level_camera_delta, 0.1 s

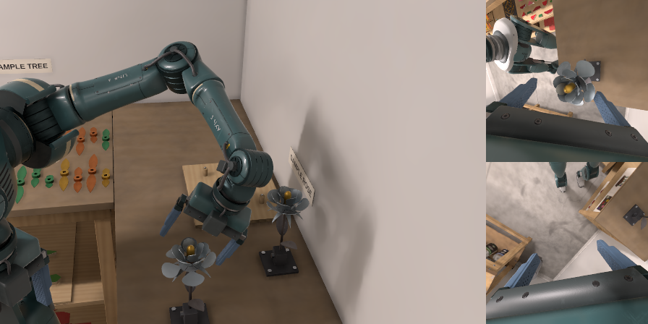R -265 558 432, 0 100 0, 47 0 88, 110. L -50 676 729, -45 89 4, 88 45 -11, 110. Base. Camera 1800, 4 55 83, 100 -6 0

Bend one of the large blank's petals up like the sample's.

R500500500 L504503496500525500500 B500500500
